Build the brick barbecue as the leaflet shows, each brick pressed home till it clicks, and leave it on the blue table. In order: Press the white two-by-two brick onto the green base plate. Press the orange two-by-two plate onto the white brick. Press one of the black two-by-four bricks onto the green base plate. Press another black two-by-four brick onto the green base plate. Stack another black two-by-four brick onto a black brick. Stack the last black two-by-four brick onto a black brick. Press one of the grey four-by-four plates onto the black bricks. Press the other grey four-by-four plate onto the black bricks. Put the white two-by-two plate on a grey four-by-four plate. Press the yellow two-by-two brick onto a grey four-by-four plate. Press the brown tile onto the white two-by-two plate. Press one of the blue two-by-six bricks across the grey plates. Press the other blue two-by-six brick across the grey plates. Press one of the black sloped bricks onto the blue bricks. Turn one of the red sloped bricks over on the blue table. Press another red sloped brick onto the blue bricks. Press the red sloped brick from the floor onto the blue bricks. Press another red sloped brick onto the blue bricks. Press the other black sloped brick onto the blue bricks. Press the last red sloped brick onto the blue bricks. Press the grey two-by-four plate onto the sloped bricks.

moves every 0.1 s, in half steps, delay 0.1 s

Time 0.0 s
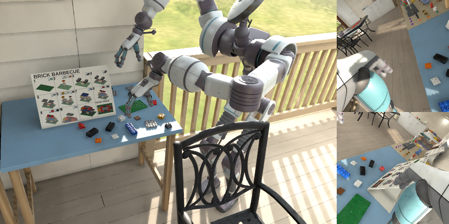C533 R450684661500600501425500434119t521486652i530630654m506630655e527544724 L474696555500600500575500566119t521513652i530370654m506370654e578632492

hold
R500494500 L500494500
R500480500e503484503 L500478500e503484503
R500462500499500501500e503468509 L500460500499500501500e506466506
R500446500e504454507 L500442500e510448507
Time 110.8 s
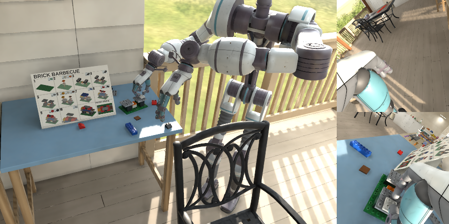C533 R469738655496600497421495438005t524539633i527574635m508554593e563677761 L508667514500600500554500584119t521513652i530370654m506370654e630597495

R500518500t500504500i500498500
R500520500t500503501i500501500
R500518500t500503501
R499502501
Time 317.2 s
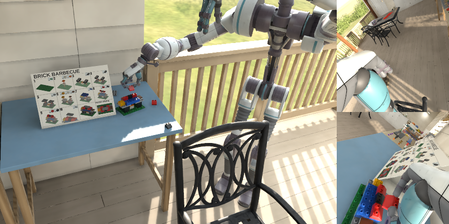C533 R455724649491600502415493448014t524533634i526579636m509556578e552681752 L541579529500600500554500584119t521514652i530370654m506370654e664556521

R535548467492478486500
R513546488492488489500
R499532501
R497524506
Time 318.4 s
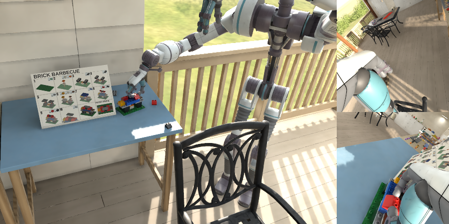C533 R461734644498600498422497437014t524533634i526579636m509556578e552681753 L541579529500600500554500584119t521514652i530370654m506370654e663556521

R497500503
R497502503
R499504501
R500512500
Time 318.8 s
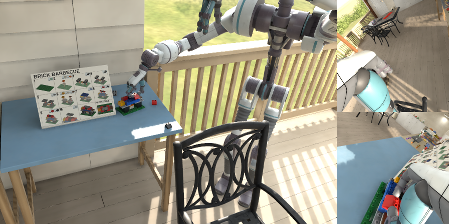C533 R460734645498600499423498436014t524533634i526579636m509556578e551680753 L541579529500600500554500584119t521514652i530370654m506370654e663556521

R500520500
R500524500
R500522500
R500512500
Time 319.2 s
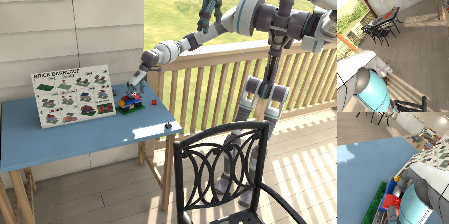C533 R460735645497600499423497436014t524533633i526580635m509556578e551680753 L542579529500600500554500584119t521514652i530370654m506370654e663556521

R500504500
R500502500
hold
hold
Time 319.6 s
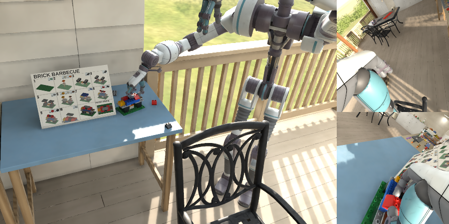C533 R460735645498600499423498436014t524533634i526580635m509556578e551680753 L541579529500600500554500584119t521514652i530370654m506370654e663556521

hold
R499502499t501510496i502488495
Rt500503499i501496499
R500500500t500499500i500501500
R500498500
R499498501t500499500
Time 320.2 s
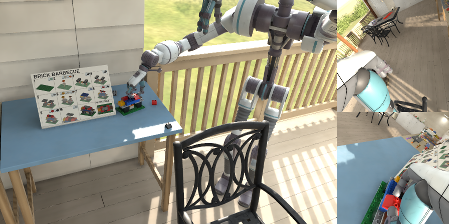C533 R460735645498600499423498436014t524533634i526580636m509556578e551680753 L541579529500600500554500584119t521514652i530370654m506370654e663556521

R500490500t500499500i500501500
R504470496t500497500i499503500
R514450486501500499500t500494500i499507499m500499504
R537462464504498496500t500496499m500498508
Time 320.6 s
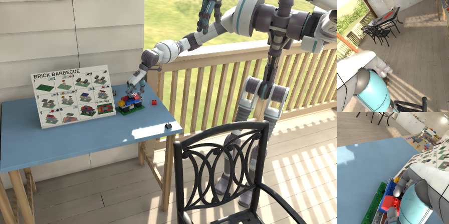C533 R461733644498600499423498437018t524531634i526582636m509556578e551680753 L541579529500600500554500584119t521514652i530370654m506370654e663556521

R559486443506496492500t500500499i500503500m500498509e476496484
R572506431507494490500m500500509
R573510429506496492500
R573514429506496492500m500501504
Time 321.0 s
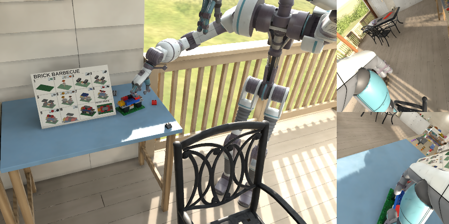C533 R471728635502600502424503435022t524528633i525588635m509554589e547679750 L541579529500600500554500584119t521514652i530370654m506370654e663556521

R575516431506496492500m500500502
R575520431506494492500
R573526432506494492500
R572530431506496492500
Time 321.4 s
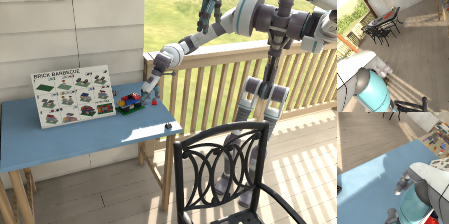C533 R487731621507600507426510433022t524529633i525588635m509554593e543683742 L541579529500600500554500584119t521514652i530370654m506370654e663556521

R571532432506496492500
R571536432506496489500
R568536438504496490500
R559532446504496493500
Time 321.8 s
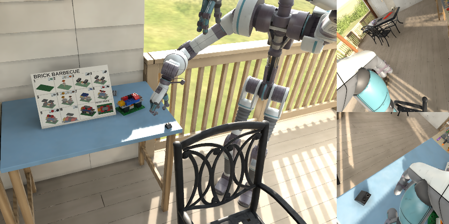C533 R502738607513598512429517431021t524529633i525588635m509554593e542691730 L541579529500600500554500584119t521514652i530370654m506370654e663556521

R546524458503496494500
R524514476
R509506492
R500502500500500500500
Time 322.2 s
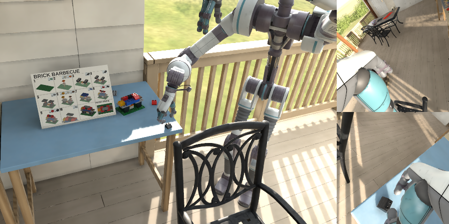C533 R511743598516598515432522430021t524529633i525588635m509554593e543697721 L541579529500600500554500584119t521514652i530370654m506370654e663556521

hold
R500502500
R500516500
R500530500
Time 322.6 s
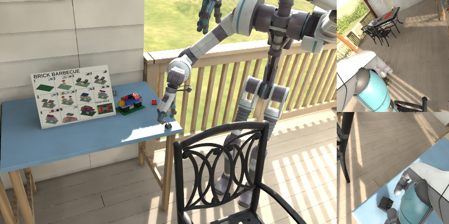C533 R512743598516598515432522430021t524529633i525588635m509554593e543697721 L541579529500600500554500584119t521514652i530370654m506370654e663556521

R501538501
R501538501
R501534501
R500526500
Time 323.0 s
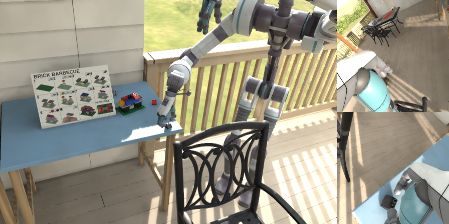C533 R512750598517598515432522430021t524529633i525588635m509554593e546698721 L541579529500600500554500584119t521514652i530370654m506370654e664556521

R500514500
hold
hold
hold
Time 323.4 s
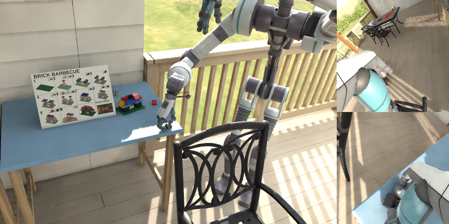C533 R512754599516598515432522430021t524529633i525588635m509554593e547699721 L541579529500600500554500584119t521514652i530370654m506370654e663556521

hold
Rt500501501i500498500
Rt500505501i500495500
Rt500505500i501495500
Ri501495500
Rt500498500i500499500
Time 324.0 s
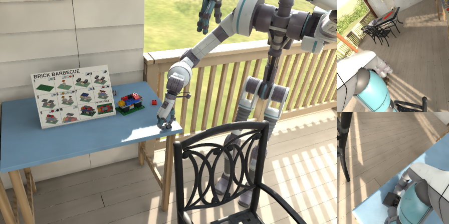C533 R512754599516598515432522430015t524533634i526583636m509554593e547699721 L541579529500600500554500584119t521514652i530370654m506370654e663556521

Rt500499499i500498499m500500499
Rt500501498i500497498m500499496
R500496500t500502499
R500490500t500503499i500497499m500500496
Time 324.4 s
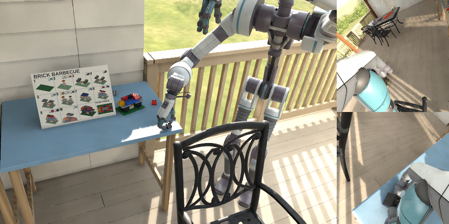C533 R512754599516598515432522430015t524532633i526582635m509554590e547699721 L541579529500600500554500584119t521514652i530370654m506370654e663556521

R500480500t500503500m500500496
R500472500m500500496
R500466500m500500496
R500468500m500500496
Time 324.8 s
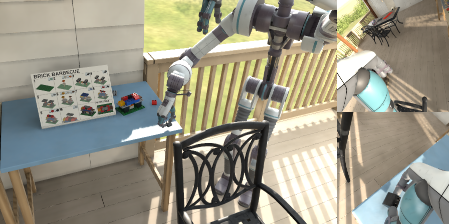C533 R512749599516598514432522430014t524533633i526582635m509554585e546698721 L541579529500600500554500584119t521514652i530370654m506370654e663556521

R499480499
R500492500m500501498
hold
hold
R474486516500502500500
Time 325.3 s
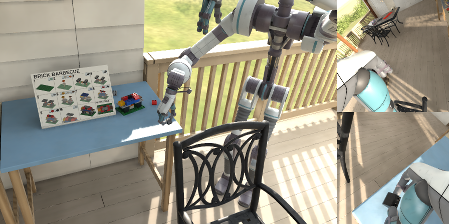C533 R512746598516598515432522430015t524533633i526582635m509555581e544697721 L541579529500600500554500584119t521514652i530370654m506370654e663556521

R450472534
R430460548501502499500
R424460554501502499500
R418458556503502500500
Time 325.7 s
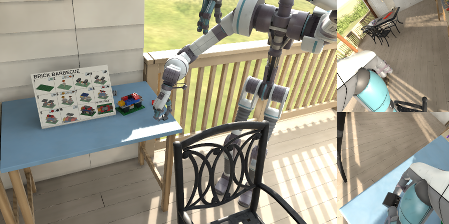C533 R504741604517597515431522431015t524533633i526582635m509555581e541693725 L541579529500600500554500584119t521514652i530370654m506370654e664556521

R420464558503502500500
R418466556503502500500
R418468556503502500500
R417472558503504500500
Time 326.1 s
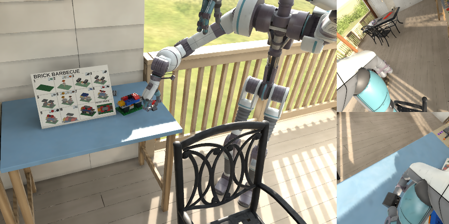C533 R487733616517597516430523432015t524533633i526582635m509555581e536683732 L541579529500600500554500584119t521514652i530370654m506370654e664556521

R415476559
R414482561503502500500
R414484561503502500500
R417488558
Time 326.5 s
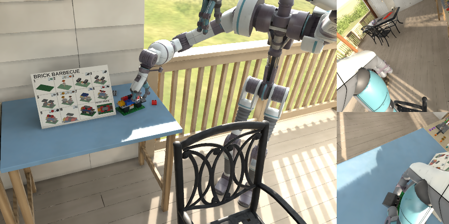C533 R470728628518597517429525434015t524533633i526582635m509555581e532676737 L541579529500600500554500584119t521514652i530370654m506370654e664556521

R425496552501502501500
R451514536501502501500
R477528517
R496524504
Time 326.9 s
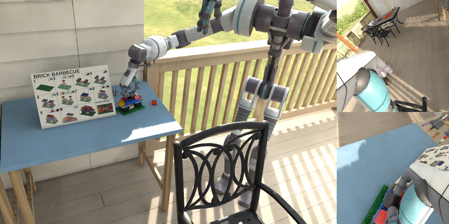C533 R455727638518597517428525435015t524533633i526582635m509555581e530671738 L541579529500600500554500584119t521514652i530370654m506370654e664556521

hold
hold
hold
hold
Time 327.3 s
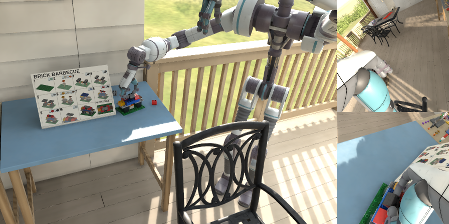C533 R454730639518597518428525435015t524533633i526582635m509555581e530672738 L541579529500600500554500584119t521514652i530370654m506370654e664556521

R500502500
R500506503
R501512504499500499500
R501514507
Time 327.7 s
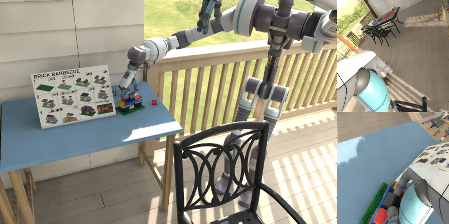C533 R454731639518597518428525435015t524533633i526582635m509555581e530672738 L541579529500600500554500584119t521514652i530370654m506370654e663556521

R501512507
R503508506
R503508503
R501506501
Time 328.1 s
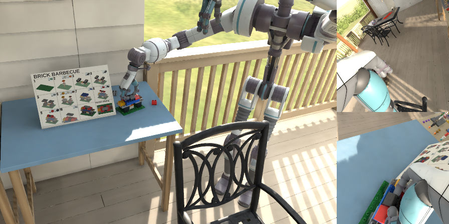C533 R455733640518597517428525435014t524533633i526582635m509555581e531673739 L541579529500600500554500584119t521514652i530370654m506370654e663556521

hold
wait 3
Rt500501500i500498499
R500504500t500500501i500499500
Rt500499500i500501500
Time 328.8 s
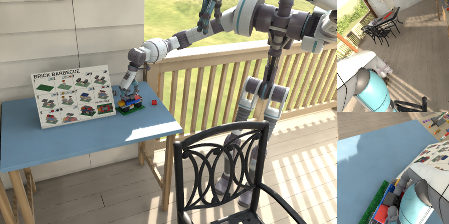C533 R455733640518597517428525435014t524534633i526582635m509555581e532673739 L541579529500600500554500584119t521514652i530370654m506370654e663556521

hold
Rt500498500i500501500
Ri500501500
Rt500496501i500503500
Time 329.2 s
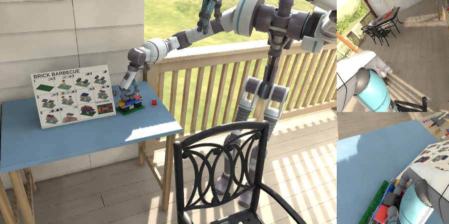C533 R455734640518597517428525435016t524533632i526584635m509555581e531673739 L541579529500600500554500584119t521514652i530370654m506370654e663556521

Rt500495501
Rt500495501
hold
R500496500
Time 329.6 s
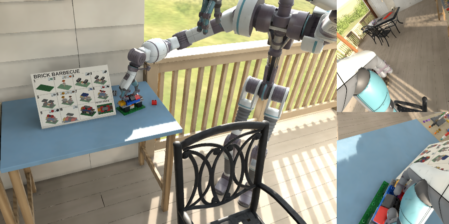C533 R455734640518597517428525435021t524529632i525587636m509555581e532673739 L541579529500600500554500584119t521514652i530370654m506370654e663556521

R500488500
R500480500t500500501m500500501
R500480500t500502500m500499506
R500486500m500500508
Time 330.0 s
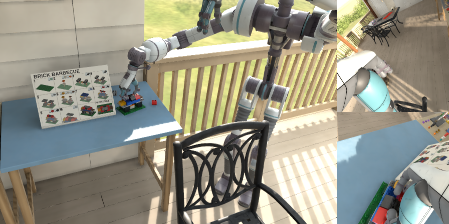C533 R455732640518597517428525435023t524527633i525587636m509555581e531673739 L541579529500600500554500584119t521514652i530370654m506370654e663556521

Rm500500508
R500498500m500500505
Rm500500503
Rm500500502
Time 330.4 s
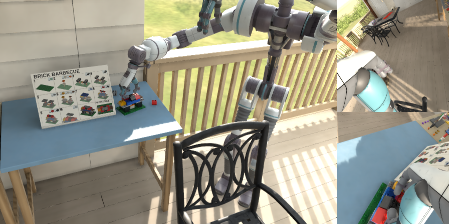C533 R455730640518597517428525435021t524529633i525587636m509554591e531672739 L541579529500600500554500584119t521514652i530370654m506370654e663556521

R500500500497500503500t500503501i500496500
R501498501491500508500t500505501i500495500
R503500503488500514500t500504500i500495500
R504500504486500517500t500503500i501495500
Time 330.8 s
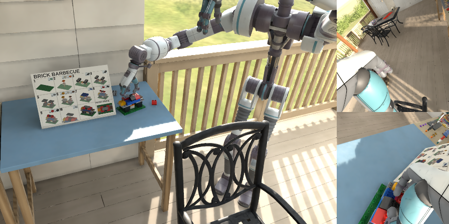C533 R455730640515598514427520434015t524533634i526583636m509554593e532673741 L541579529500600500554500584119t521514652i530370654m506370654e664556521

R503500503486500517500i501495500
R503500503486500517500t500502500i501495500
R504500501487500515500t500503500i501495500
R504502501487500515500t500503500i500495500
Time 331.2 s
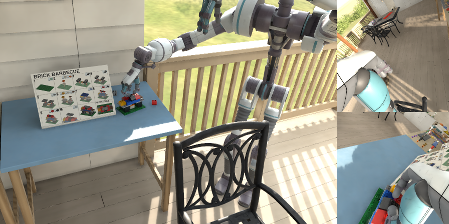C533 R455730640503600504426505433009t524536634i527577636m509554593e541678745 L541579529500600500554500584119t521514652i530370654m506370654e664556521

R501504501488500511500t500503500i500495500
R501512501t500503500i500495500
R501516499497500503500t500504500i501495500
R501520496t500505500i501495500
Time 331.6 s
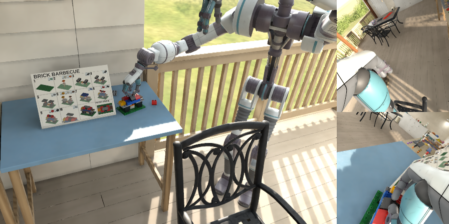C533 R455731640497600497426496433002t524539634i527570636m509554593e547682747 L541579529500600500554500584119t521514652i530370654m506370654e663556521

R503522497t500504500i501495500
R503524497t500503501i500497500
R501522496t501503501
R501520496t501503501
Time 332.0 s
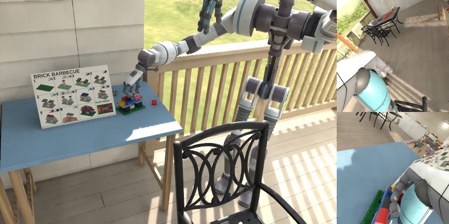C533 R456732640496600497426495433000t523544632i528565635m509554593e548683747 L542579529500600500554500584119t521514652i530370654m506370654e663556521

R500510497t501503501
R497494500t501503502
R491476505t501503501
R486458514t501504501
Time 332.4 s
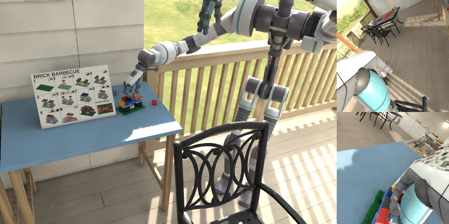C533 R456732639497600497426496433000t524547633i528565636m509554593e548683747 L541579529500600500554500584119t521514652i530370654m506370654e663557521

R486458517t501502499i501497499
R493476510t501507496i502492495m500500497
Rt502512493i503487492m500499496
Rt502513493i502487492m500500496
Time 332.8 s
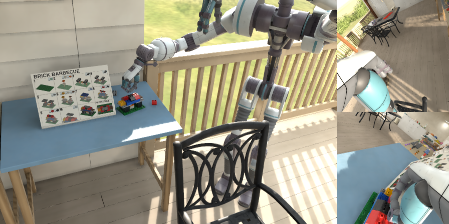C533 R453725642496600497426495433000t524549633i528564635m509554591e546680749 L541579529500600500554500584119t521514652i530370654m506370654e663556521

Rm500500496
Ri503489492m500500496
R506500503501502499500t502510495i502491494
R528504515503510494500t501502498i501500497m500500501
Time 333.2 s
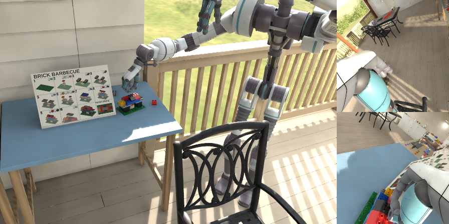C533 R453725642497600497426496433000t524550632i528563635m509554586e546680749 L541579529500600500554500584119t521514652i530370654m506370654e663556521

R555510528504522490500t501488501i499515500m500500503
R577516537504530487500t500478501i498524502m500501507
R584520541506536486500t500479503i497521502m500501506
R584530541509538483500t500487502i498512500
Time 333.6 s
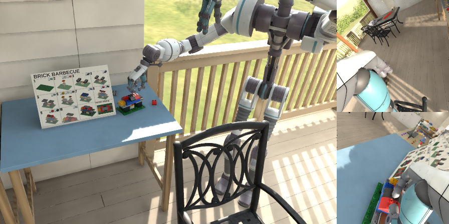C533 R465727648503600500416502446013t524535633i527582636m509554591e554684751 L541579529500600500554500584119t521514652i530370654m506370654e663556521

R581540541509538483500t500496500
R577550537507538482500i499501500
R573558535507536482500i500499500
R559552529507530485500t500501500i500499500
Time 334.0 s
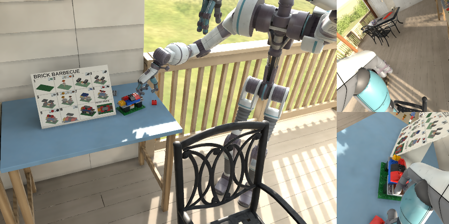C533 R482736656515599502406515471024t524527633i525589635m509555593e567691753 L541579529500600500554500584119t521514652i530370654m506370654e664556521

R545542523506524489500
R525524512504514493500
R510512504
hold
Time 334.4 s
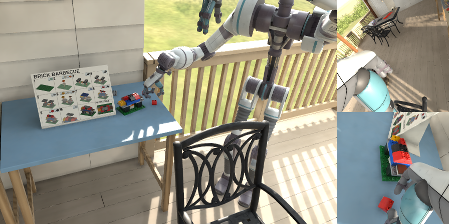C533 R490743660522598502404522485023t524528633i525588635m509555593e576696752 L541579529500600500554500584119t521514652i530370654m506370654e663556521

hold
R500514500
R500530500
R500540500
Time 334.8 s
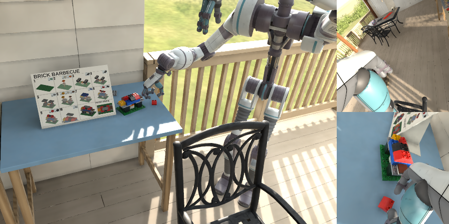C533 R490745660522598503404522485023t524528633i525588635m509555593e576696752 L541579529500600500554500584119t521514652i530370654m506370654e663556521

R499538499501500501500
R500534500i500499500
R500526500
hold
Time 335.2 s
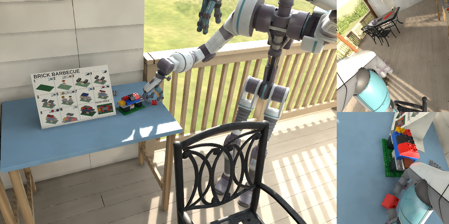C533 R490752660522598503404522485022t524528634i525588635m509555593e578698751 L541579529500600500554500584119t521514652i530370654m506370654e663556521

R500504500
R500500500
hold
Rt500501500i500498500
Rt500505500i500495500
Ri500495500
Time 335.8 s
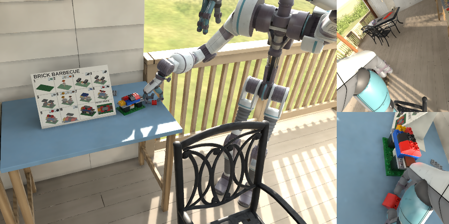C533 R490753660521598503404522485022t524529634i525587635m509555593e578698750 L541579529500600500554500584119t521514652i530370654m506370654e663556521

Ri500495500
Rt500502500
Rt500499499i500499499m500500499
Rt501501498i501497498m500499496
